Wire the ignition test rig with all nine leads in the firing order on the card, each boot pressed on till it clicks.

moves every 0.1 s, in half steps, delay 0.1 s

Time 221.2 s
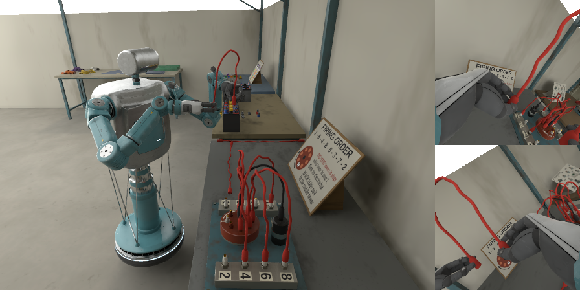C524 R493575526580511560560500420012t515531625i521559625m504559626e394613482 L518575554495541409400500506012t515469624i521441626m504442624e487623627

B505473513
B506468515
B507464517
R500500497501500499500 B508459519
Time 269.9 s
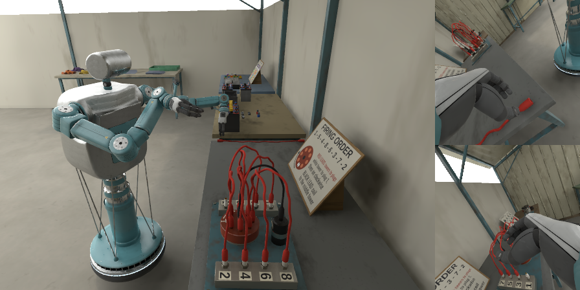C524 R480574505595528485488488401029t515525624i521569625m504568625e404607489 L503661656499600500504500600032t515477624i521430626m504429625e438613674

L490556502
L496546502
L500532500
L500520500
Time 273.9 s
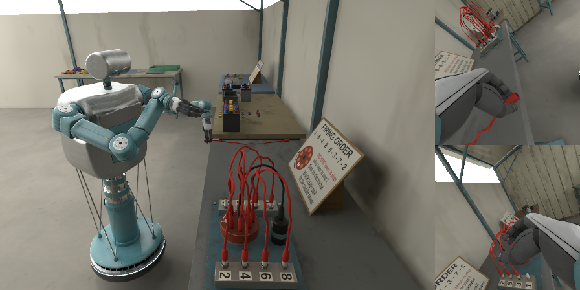C524 R480574505595528485488488402029t515525624i521569625m504568625e404607489 L480658619500600501464499593013t516468624i520440625m504440625e418622683

L494500393499466499500
L503500392497466500500
L510500391499466501500
L517500392500464500500e551560405
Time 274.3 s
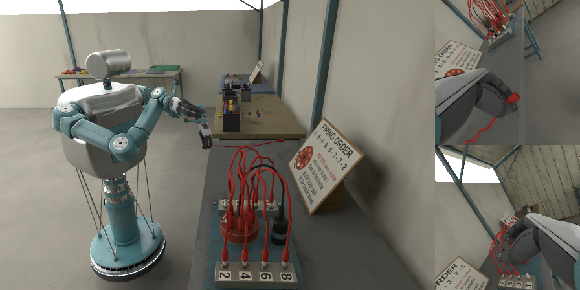C524 R480574505595528485488488402029t515525624i521569625m504568625e404607489 L480658596499600500443499582013t516468624i520440625m504440625e427628673

L524498393499464499500
L528498395499466499500
L533500396500466497500t501481494i500514495m500506498
L535500396501466499500
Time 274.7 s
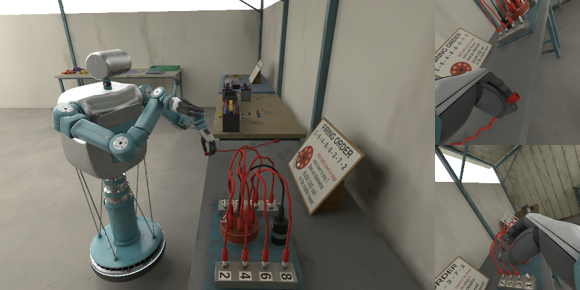C524 R480574505595528485488488402029t515525624i521569625m504568625e404607489 L486657574500600500424500565013t516468624i521440625m504440625e437638649

L538498399500466500500
L543500400500466500500
L547506404501468499500
L548512405501468499500
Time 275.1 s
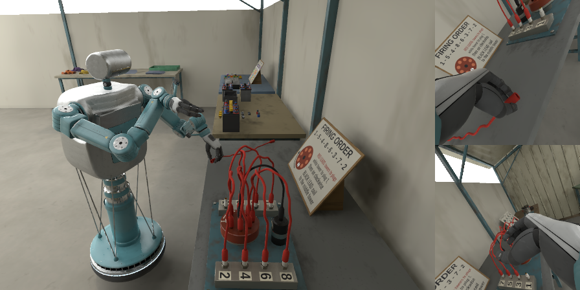C524 R480574505595528485488488402029t515525624i521569625m504568625e404607489 L495657553499600500410499544013t515468624i521441625m504440625e443639623

L550520407500470497500
L551528411499472499500e519462408
L547536424500474500500e516458422
L541540439501478499500e507464429
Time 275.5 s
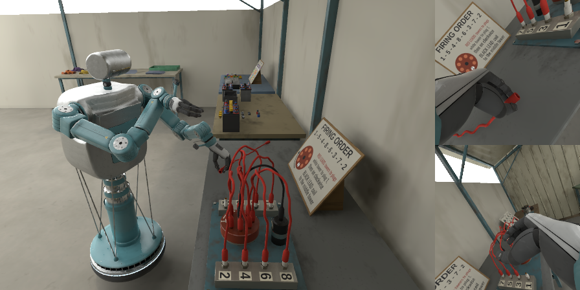C524 R480574504595528485488488402029t515525624i521569625m504568625e404607489 L505662534499600500403499525013t515468624i521441625m504440625e447632603

L524546463500488497500e494484453
L511546486499494499500
L503532500
hold
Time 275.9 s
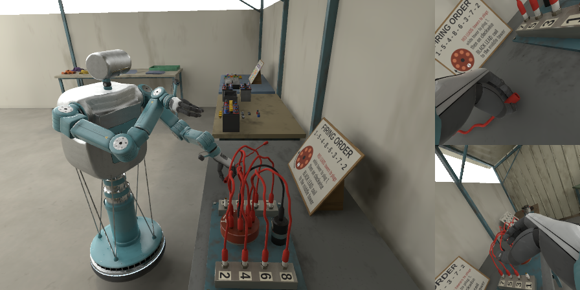C524 R480574505595528485488488402029t515525624i521569625m504568625e404607489 L508670529500600500402500518013t515468624i521441625m504440625e446630596

L501504501t503480493m501507497
hold
Lt502485495i499510496m500505498
L500500500t500495499i500504499m500502500
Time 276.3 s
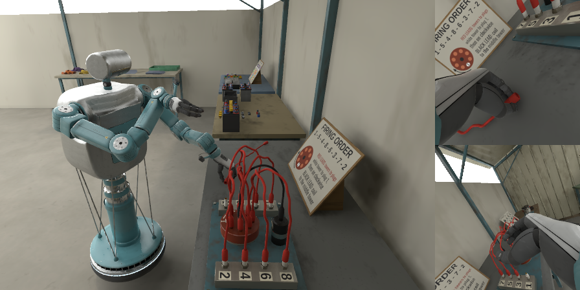C524 R480574505595528485488488401029t515525624i521569625m504568625e404607489 L508671529500600500402500519013t515468624i521441625m504440625e446630596

L501498499t499500500i500499500m500499500
Lt500501500i500499500m500498500
L500498500t500501500i500498500m500498500
L500494500t500502500i500498500m500498500
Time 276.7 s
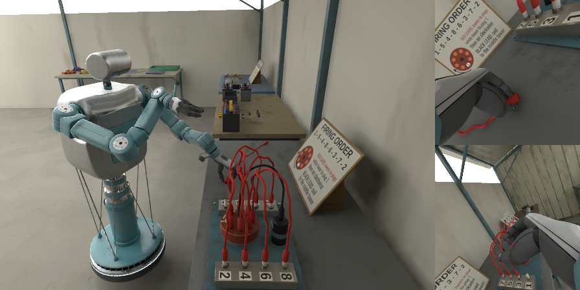C524 R480574504595528485488488401029t515525624i521569625m504568625e404607489 L508670529500600500402500519017t515471625i521439626m504438625e446630596

L500484500t500505500i500493500m500494500
L500468500t500506500i500493500m500493500
L500452500t500503500m500495500
L500436500
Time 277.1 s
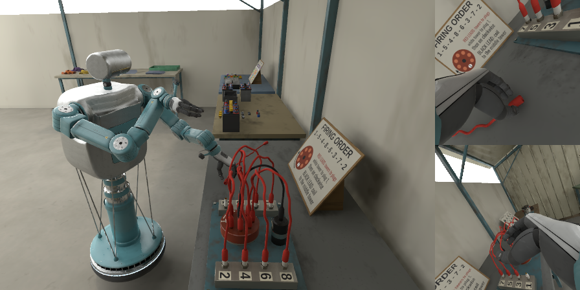C524 R480574505595528485488488401029t515525624i521569625m504568625e404607489 L508664529500600500402500519029t515476625i522432626m504431625e447628596

L500426500
L500438500
L500456500
L500478500
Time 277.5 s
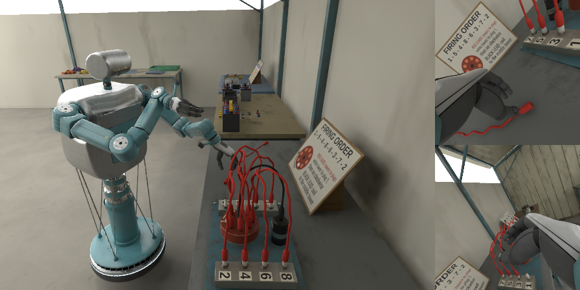C524 R480574505595528485488488401029t515525624i521569625m504568625e404607489 L508652529500600500402500519030t515476625i522431626m504431625e449624595

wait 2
L500500500
B501501499
B503508496
B506521491
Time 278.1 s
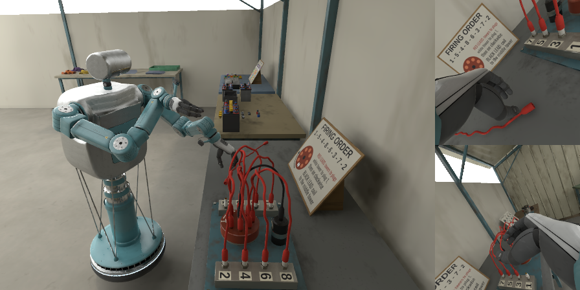C524 R480574504595528485488488402029t515525624i521569625m504568625e405607490 L508650529500600500402500519030t515476625i522431626m504431625e451624595

B510535485
B514546480
B516553477
B517555476
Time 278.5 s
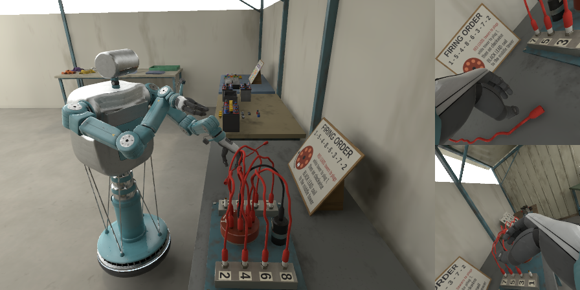C524 R488574510594528480483488402029t515525624i521569625m504568625e413607500 L517651533500600500403500523030t515476625i522431626m504431625e465624603

B516552478
B514544481
B510532486
B505518492
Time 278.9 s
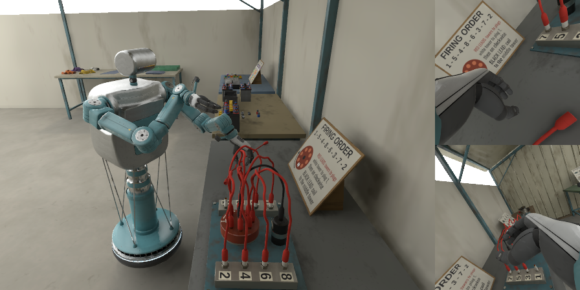C524 R500575518592528474477488404029t515525624i521569625m504568625e423607511 L530651539500600500404500530030t515476625i522431626m504431625e480624611

hold
hold
hold
hold
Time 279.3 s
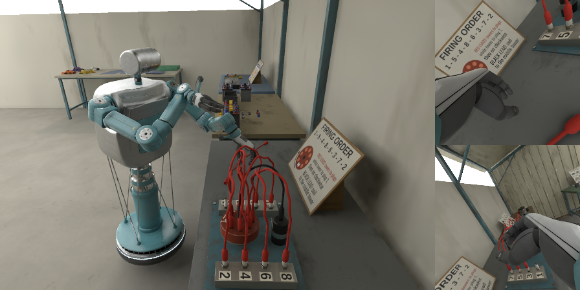C524 R501574518592528473476488404029t515525624i521569625m504568625e424607512 L531650539500600500405500530030t515476625i522431626m504431625e481624612

hold
hold
hold
R501504501503492508500t500498500i500502500m500502500 L512500528500502500500t500501500i500499500m500499500
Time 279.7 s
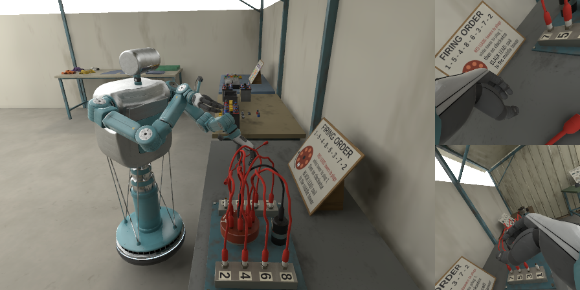C524 R501574518592528473476488404029t515525624i521569625m504568625e424607512 L531651539500600500405500530030t515476625i522431626m504431625e481624612

R504508504505486518500 L526500557500504500500
R506512506505480524500t500499500 L536502578500506500500
R509516505505478527500 L538502585503508500500
R507522504505476530500 L539502589503508500500
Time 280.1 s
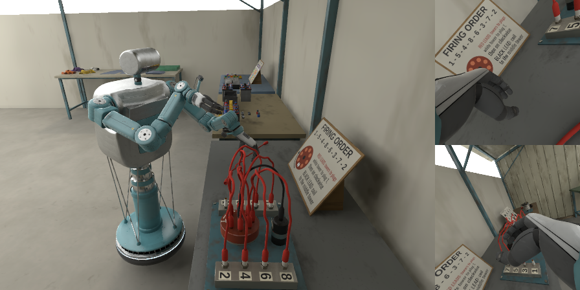C524 R502578519589543486490489401032t515523624i521571625m504570625e423607511 L538651554500600500406500534031t515476625i522430626m504430625e485628624

R507526504504476531500 L541502591501508501500
R507528504502476530500 L541502591500508500500
R509532503502474530500e494492486 L539500587501508499500
R510534504499474530500e491480475 L538502585503508500500
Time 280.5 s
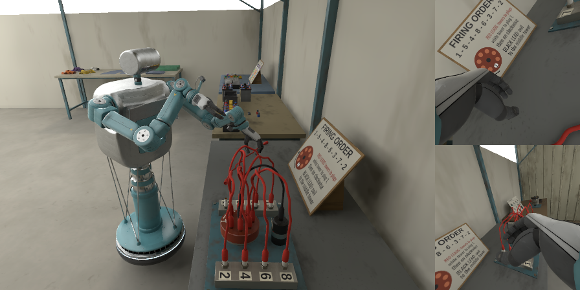C524 R503584521578562503511491401032t515523624i521571625m504570625e422606509 L546651573501600501408500540031t515476625i522430626m504430625e487629639

R509534505497474530500e489468468 L538502585503508500500
R509538505497474530500e488464466 L536502584501508499500
R509540505497474530500e488462466 L536502581500508500500
R507542504495474528500e489460471 L536502578500508500500
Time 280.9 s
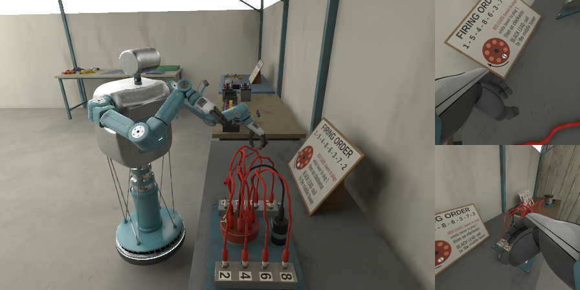C524 R505593523561578514531493405032t515523624i521571625m504570625e420599502 L554651590501600502411500546031t515476625i522430626m504430625e488628653

R509542505492474529500e489460476 L535504577503508500500
R509544505491472527500e493466485 L533502575501508499500
R509546505491472527500e498482496 L532502574501508499500
R509548505489474526500e503494503 L532502571500508500500
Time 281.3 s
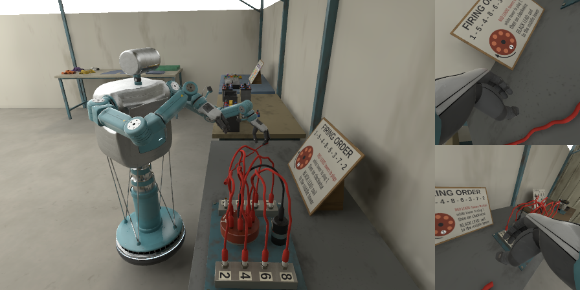C524 R506603524541589519550495413032t515523624i521571625m504570625e418592499 L561652606502600503414500551031t515476625i522430626m504430625e488626663

R510550507487474526500 L532504568501508501500
R509550505485472524500 L529504566501508499500
R507552507484472523500 L529502563501508499500
R506554508484472520500 L527502562501508499500
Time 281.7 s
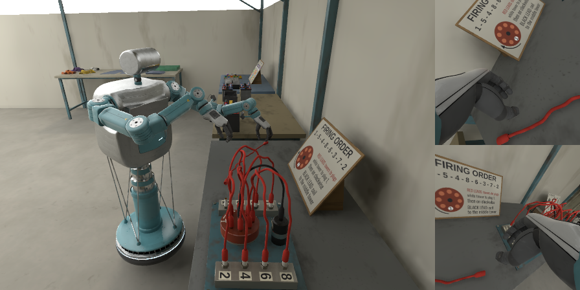C524 R507614525520597515567497425032t515523624i521571625m504570625e420592501 L568653620503600504417500556031t515476625i522430626m504430625e488623669

R509556508484472520500 L526502557501508499500
R507556507481472520500 L524502553501508499500
R506556508479472519500 L524502550501508499500
R506558508479472516500 L521502548501510499500
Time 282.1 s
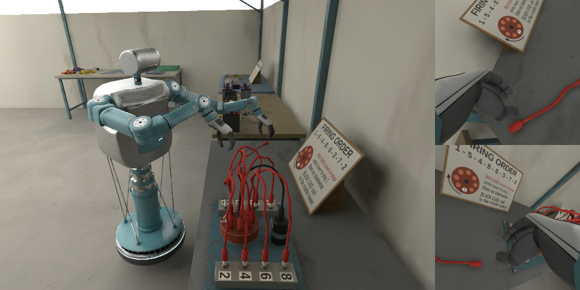C524 R508626526504600504581499441032t515523624i521571625m504570625e422594505 L573653632504600504421500561031t515476625i522430626m504430625e489619673

R506560508478472515500 L518504545501510499500
R504562507476472513500 L517502541501508499500
R504562507478472512500 L517502535501508499500
R503562506476472511500e505512513 L514504529501508499500
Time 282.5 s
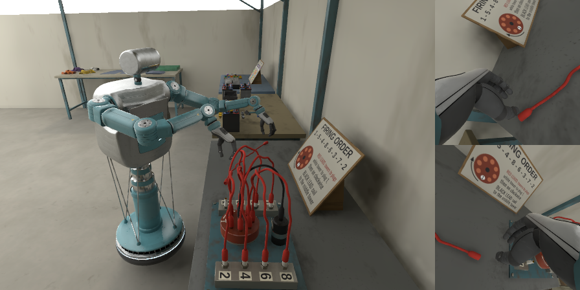C524 R508639527494599487591500459032t515523624i521571625m504570625e424598508 L577654641505600505425500566031t515476625i522430626m504430625e490617673

R503560506478474509500 L510504521500506500500
R502562504483480506500 L506504514501504501500
R500562503492488503500 L503504506501504501500
R500542500
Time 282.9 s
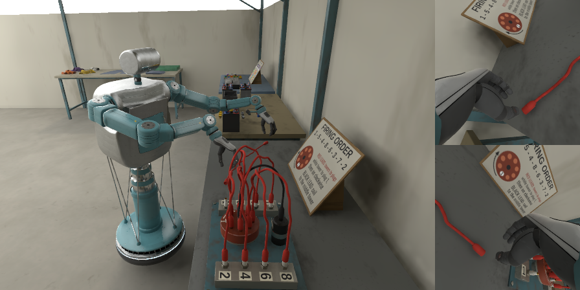C524 R509652527492596474596500473032t515523624i521571625m504570625e425602511 L578655644505600505428500569031t515476625i522430626m504430625e491615672

hold
hold
hold
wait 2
L497500500
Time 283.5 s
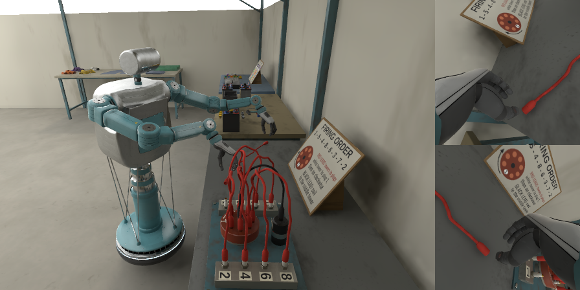C524 R509654527492596474596500473032t515523624i521571625m504570625e424603511 L578655644505600505428500569031t515476625i522430626m504430625e491615672

hold
hold
hold
R499510504 L496514499501498499500
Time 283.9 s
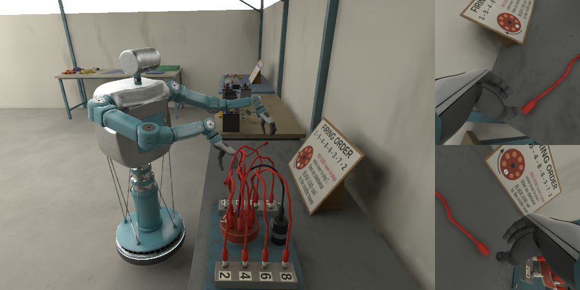C524 R509654527493596474596500473032t515523624i521571625m504570625e424603511 L578655644505600505428500569031t515476625i522430626m504430625e491615673

R497524509 L489532497503496497500
R496540513501498499500 L486550495503496497500
R496548516 L486560495503496497500
R497552511503500500500 L490558496
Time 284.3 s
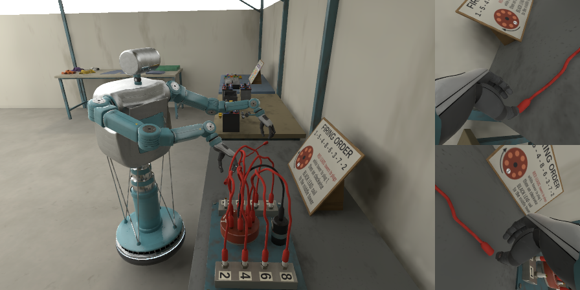C524 R508660529493596474597500474032t515523624i521571625m504570625e424607513 L576662643506600507426500568031t515476625i522430626m504430625e487620674

R499548507 L497546500501498499500
R499540501e499512507 L500532500
R499532501 L500520500
R500518500 L500508500
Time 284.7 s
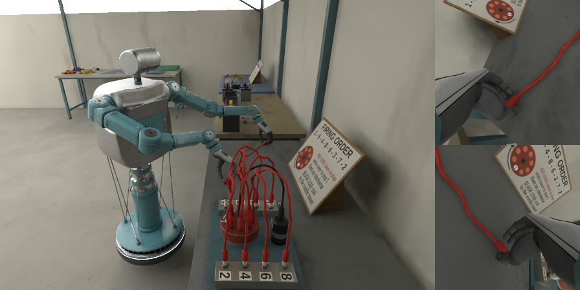C524 R508669531493597475596500474032t515523624i521571625m504570625e424610515 L575671643507599508425500567031t515476625i522430626m504430625e486623673

R500512500
Li499499500
Li499498500
R500504500i501500501
hold
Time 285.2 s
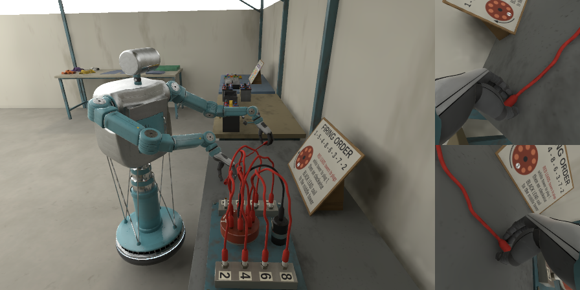C524 R508671531493597475596500474032t515523624i521570625m504570625e424611515 L575671643507599508425500567031t515476625i521430625m504430625e486623673

Rt500503500i501499501m500497500 Lt501496500i500501500m500503500
Rt500505500i500495500m500495500 Lt501494500i500504500m500505500
Ri500494500m500495500 Lm500505500
R499504501t500504500i500494500m500495500 Lt500495500i500505500m500505500
Rt500504500i500493499m500495500 Lt500496500i500505500m500505500
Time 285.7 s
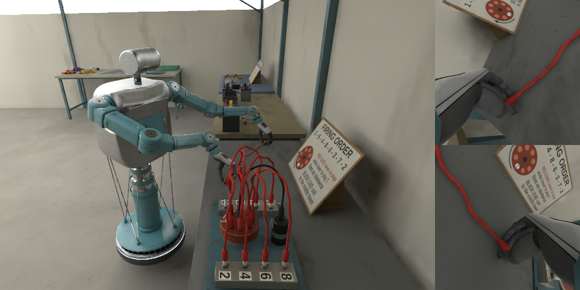C524 R508671531494597475596499474023t515528624i521568626m504565625e424611515 L575671643508599507425501567022t515470625i521432626m504436625e486623673

Rt500504500i500492499m500495500 Lt500496500i500506500m500505500
Rt500504500i500493499m500495500 Lt499500500i500507500m500503500
Rt500501500i500494500m500497500 Li500507499m500500499
Ri500498500m500499500 Lt500500499i500508499
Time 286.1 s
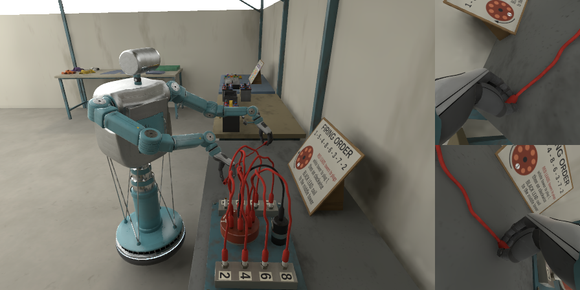C524 R508671531494597475597500474015t515531625i521562626m504560626e424611515 L575671643508599507425501567017t515470625i521437626m504438626e486623673

Rt500508497i500495498m500497498 Li500508499
Rt501516495i500490496m501495497 L499504501i500503500
Rt502521493i500486495m501493497 Lt501491498i500506498m500503499
Lt501483495i499510495m500505498
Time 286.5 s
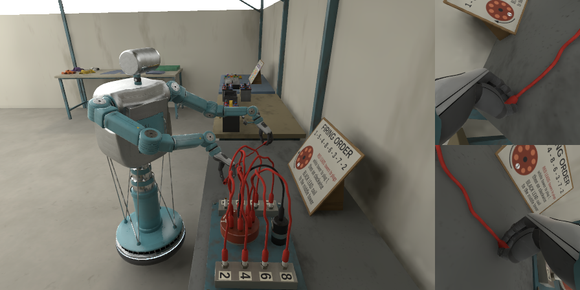C524 R508671531494597475596500474012t516533624i521561625m504560625e424611515 L575671643508599507425501566016t515469624i521439626m504438625e486623673

Ri499487495m500493497 Lt502478493i499514494m500507498
hold
Lt502481494
hold
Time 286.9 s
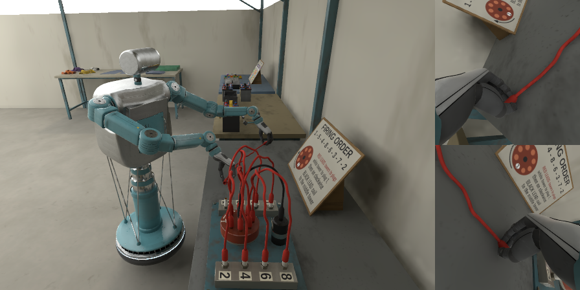C524 R508671531493597475597500474012t516533624i521560625m504560625e424611515 L575671643507599508425500567013t515467624i521440625m504439625e486623673

Lm501506497
hold
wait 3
R500500500 L499500501
R500482500 L499482501499500501500
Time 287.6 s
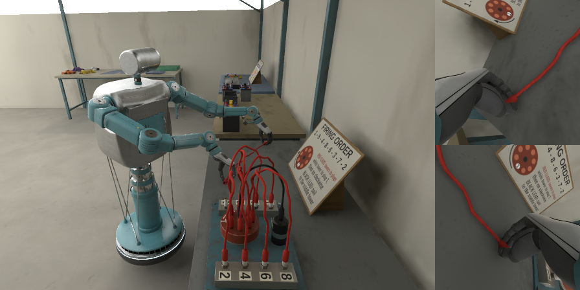C524 R508671531493597475597500474012t516533624i521560625m504560625e424611515 L575671643507599508425500567013t515467624i521440625m504439624e486623673

R501462501504502498500 L500462500497498503500
R503444503511510497500t501513496i500491497m500495499 L500442497492492506500t501487496i500510497m500504499
R504436504518516495500 L496436493486486512500
R507428507521520492500 L494428492481482515500
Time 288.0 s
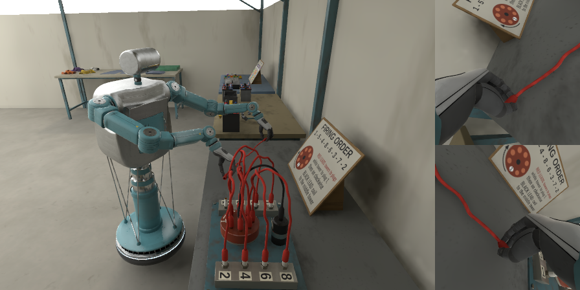C524 R508661532494598483595500468013t516532624i522560625m504560626e424608512 L574661642502600503422500562013t515467624i522439626m504439625e487620675

R507420507524524489500i499491497m501495498 L493422487478480518500m500505498
R504418504525526488500e498472482 L485420483476478516500
R500420497525524488500e495472476 L481418476475478515500
R494422492525524488500e491478472 L474422470475480515500e499488516
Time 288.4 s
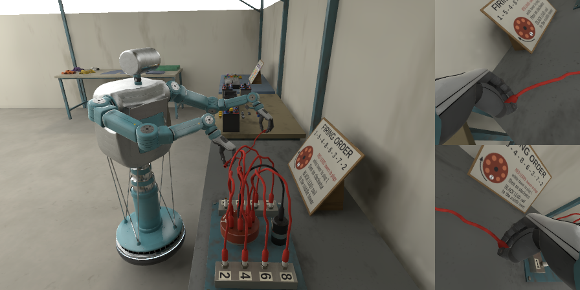C524 R509644533501600501588500452013t516532624i521560625m504560626e423602509 L571644638492599485413500550013t515467624i522440626m504439625e489616676

R491422489525524485500e486484471 L468424464475480515500
R487424482524526484500 L461426457473478513500t502486496i499511496
R484426476522526482500 L456426450473478511500t501487496i499510496
R478430474522524482500t501515496 L452430443473480511500t502485495i499512496
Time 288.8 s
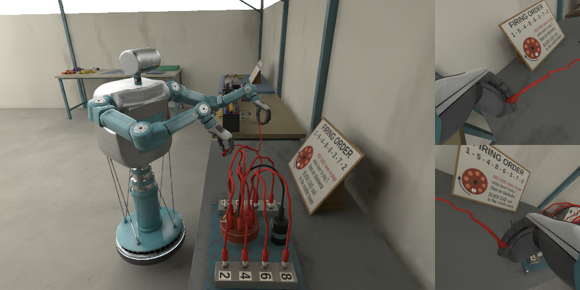C524 R507628530514598517577500436013t516532624i521560625m504559625e420600502 L563628628488593466406500535013t515468624i521440625m504439625e488615679

R477432472521524481500t501517494i499489496m500494497 L447434439472480509500t502483494i499513495m500506497
R477434470519524482500t501515495i499490497m500495498 L445436436472480509500t502481493i499514495
R475438468518522481500t501517494i499489496m500494497 L443438435473480508500
R472442468516522480500t501514496i500490497m500495498e469496468 L443440435475480506500m501506498
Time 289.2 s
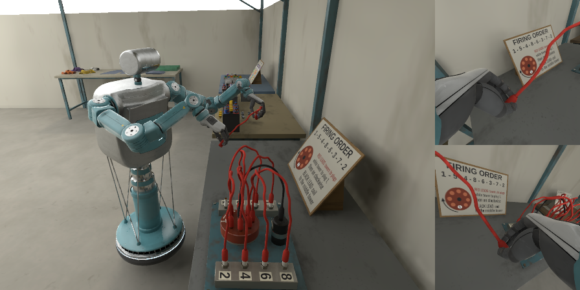C524 R503613524531591527565500424012t516533624i521561625m504559625e414599495 L552614614489584447402500521013t516467624i521440625m504439624e486619678

R472444468516522480500e471494470 L443444432473480505500
R471444470515522481500t501513496i500491497 L440446429473482505500
R471448470514522480500 L439448428473482505500
R472450471512522478500t501515495i499490497 L440448427473482502500
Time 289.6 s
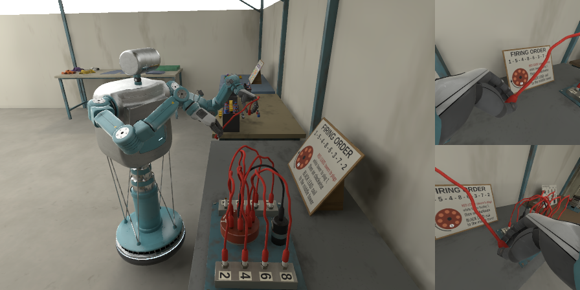C524 R497601518549582530552500414013t516532624i521560625m504559625e408599489 L539602599495572431400500507013t516467624i521440625m504439625e487622673

R471450472512522478500 L440450427473482499500
R474452475511524477500t501514496i499491497 L439452425473480499500
R475454477511524474500 L439454425473480499500t501485495i499512495
R474454481511524474500t501515495i500490496 L440456424473480499500t501487496i499511496m500505498
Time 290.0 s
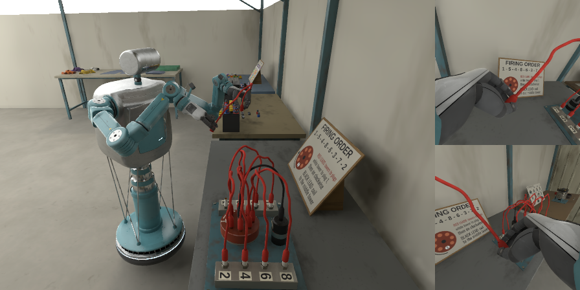C524 R492590512567569526536500407013t516532624i520561626m504559625e404600486 L527591583507557418400501492013t516467624i521440625m504439625e489625660

R474456484508524474500t501514496i500491497 L441456422472480498500t501488496
R478458488506524473500e494498494 L443458424472480495500i499510497m500504498
R483462492506524473500e500498500 L444462425473480494500t501487496
R486466500506524473500e509500508 L449466429473480494500
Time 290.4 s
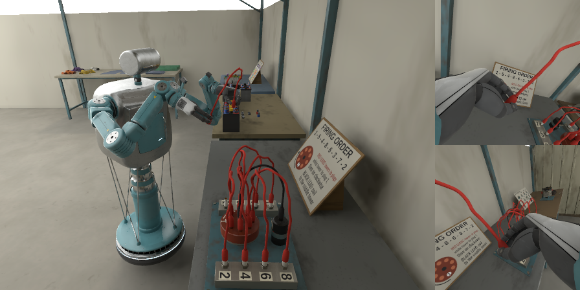C524 R488581509583553516519500402012t516532624i521561625m504559625e402600485 L515581567521540411403500477013t515468624i521440625m504439624e491625641

R492472509505524472500e517504514 L453470433471480492500
R498478514502524472500 L457478440473480491500
R502484518501524473500 L465486447476480491500
R505492524499522477500 L473494455479482491500
